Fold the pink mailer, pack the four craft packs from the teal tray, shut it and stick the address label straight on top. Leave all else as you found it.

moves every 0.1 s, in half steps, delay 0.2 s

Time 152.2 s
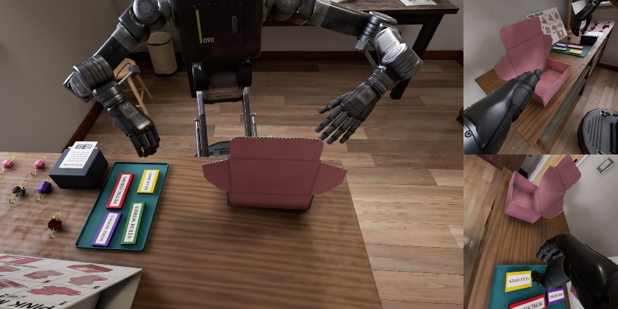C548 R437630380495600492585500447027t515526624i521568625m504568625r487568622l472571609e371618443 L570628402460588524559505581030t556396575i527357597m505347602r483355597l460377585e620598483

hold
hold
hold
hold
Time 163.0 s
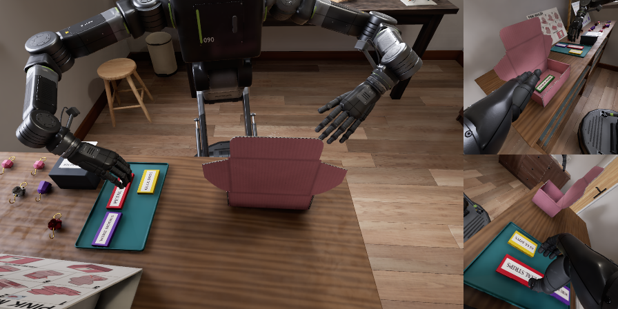C548 R410648366503600500600497495057t515511625i521582626m504583625r488583621l473586610e363588436 L569628402460589524559505581030t556396575i527357597m505347602r483355597l460377585e620598483

hold
R500498503499500501500
hold
R501504501
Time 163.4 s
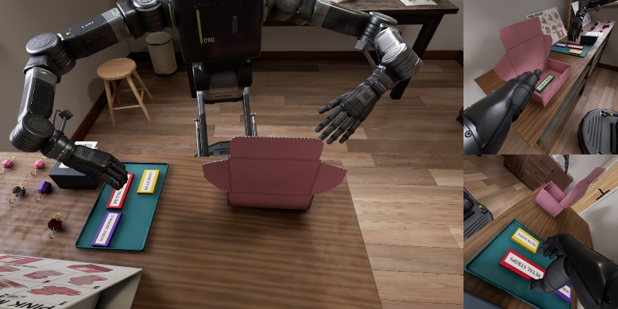C548 R409649365503600500600497497057t515511625i521583626m504583625r488583621l473586610e364588435 L569628402460588524559505581030t556396575i527357597m505347602r483355597l460377585e620598483

R507526502
R510548502
R507558502
R503556503r500498500l500498500
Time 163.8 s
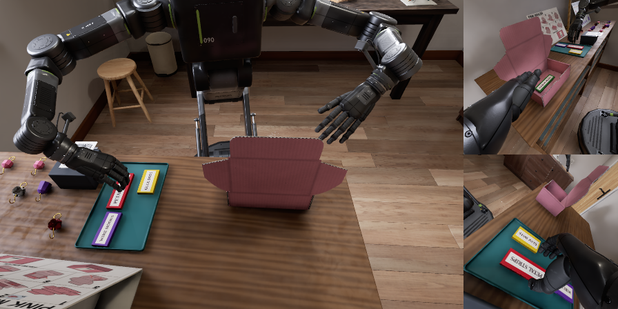C548 R409651366503600500600497497057t515511625i521583626m504583625r488583621l473586610e364589435 L569628402460588524559505581030t556396575i527357597m505347602r483355597l460377585e620598483

R501540501t500505500i500498500m500499500
R499524501t500502500i500499500m500498500
R501510501t500504500i500498500
Rt500499500i500499500
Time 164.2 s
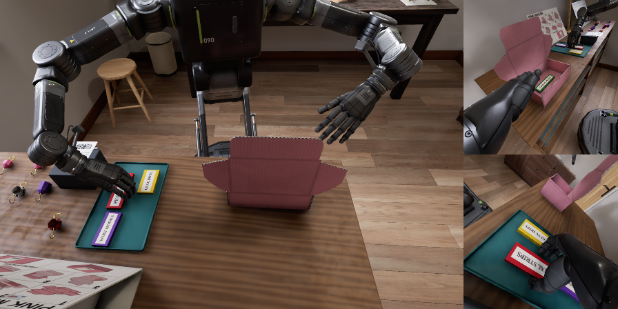C548 R410663366503600500600497497054t515513625i521582626m504583625r488582621l473584610e366594434 L569628402460588524559504581030t556396575i527357597m505347602r483355597l460377585e620598483

hold
Rt500503500i500497500m500497500r500497500l499498500
Rt500509500i500491500m500491500r500491500l499493500
Rt500512500i500488500m500488500r500488500l500490500
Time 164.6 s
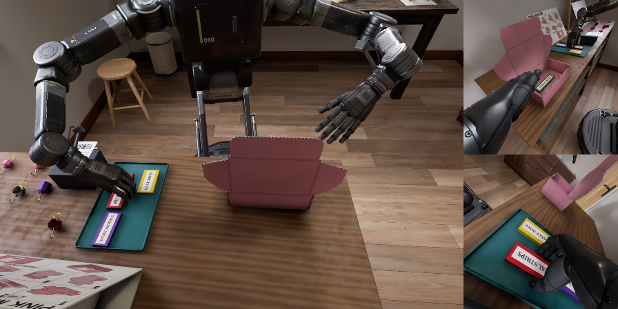C548 R410663366502600500600498497053t515512625i521581626m504581625r488582621l473583610e366594434 L569628402460588524559505581030t556396575i527357597m505347602r483355597l460377585e620598483

Ri500494500m500495500r500494500l500490500
Rt500501500r500495500l500496500
Rt501510498i500495499m500499499r499500500l500496500
Rt501518496i500490497m500496498r500499500
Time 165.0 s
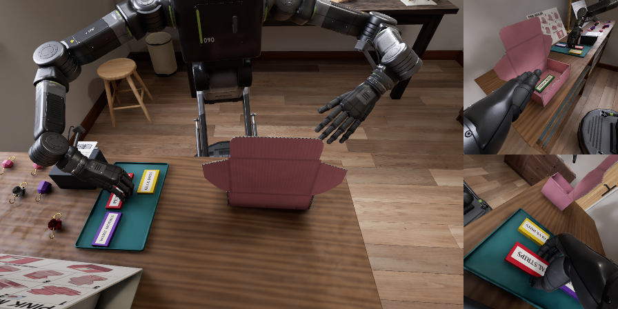C548 R410663366502600500600498497042t515516625i521573626m504573626r488572621l472572610e366594434 L569628402460588524559505581030t556396575i527357597m505347602r483355597l460377585e620598483

Rt502524495i499488497m500495498r500498500
hold
Rt501523495i499487497m500494499l500498500
Rr500497499
hold
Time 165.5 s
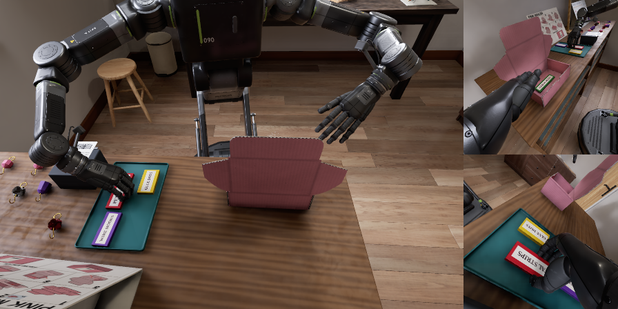C548 R410663366502600499600498497040t515517624i521572625m504572625r488571622l473570610e366594434 L569628402460588524559505581030t556396575i527357597m505347602r483355597l460377585e620598483

hold
R511454506501508499500e487476510
R524410513501520499500e473456526
R548400521500544500500
R570428532500560500500
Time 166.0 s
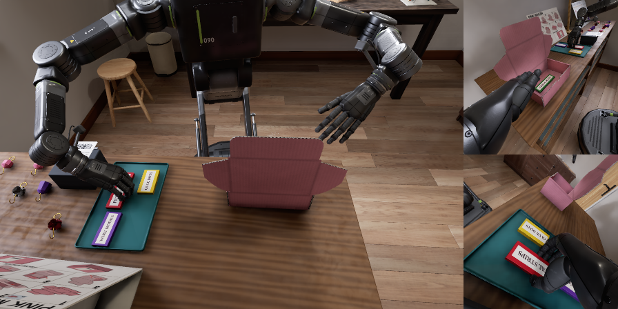C548 R411661366502600500600498495039t515517624i520572625m503572625r487571621l473568610e365593434 L569628402460588524559504581030t556396575i527357597m505347602r483355597l460377585e620598483

R590448530499562499500
R596462522500554497500
R609474512500546497500
R616484505501538499500
